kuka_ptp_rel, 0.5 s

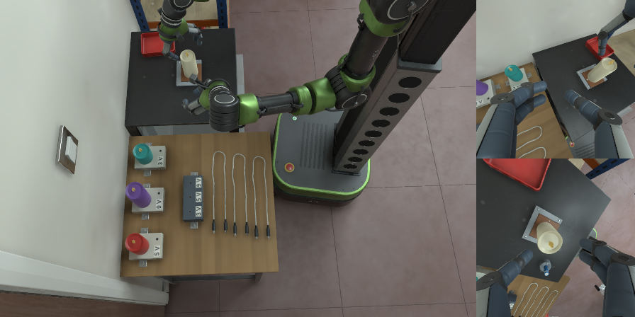R joints -28 26 75 9 -75 165, 571 56 1034, -18 -14 -97, -70 -68 22, 72, tips 0 -45 146, 12 44 147, -12 44 147. L joints 26 -6 112 58 -104 45, 506 252 1074, 63 -23 -74, -34 -94 0, 28, tips 0 23 145, 12 -22 146, -12 -22 146. Torso joints 817. Base. Camera 275 819 2139, 6 -35 -94, -99 -14 -2

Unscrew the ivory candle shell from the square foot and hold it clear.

R: PTP_REL {A1 -0.47, A2 2.94, A3 -14.21, A4 -1.22, A5 9.35, A6 0.31}
R: GRIP(46.7)
R: SET_thumb({thumb_x 0.0, thumb_y 17.5, thumb_z -2.2})
R: SET_index({index_x 0.0, index_y -13.3, index_z -0.2})
R: SET_middle({middle_x 0.0, middle_y -13.3, middle_z -0.2})
L: PTP_REL {A1 0.06, A2 0.02, A3 -0.06, A4 0.02, A5 -0.03, A6 -0.06}
L: GRIP(28.0)
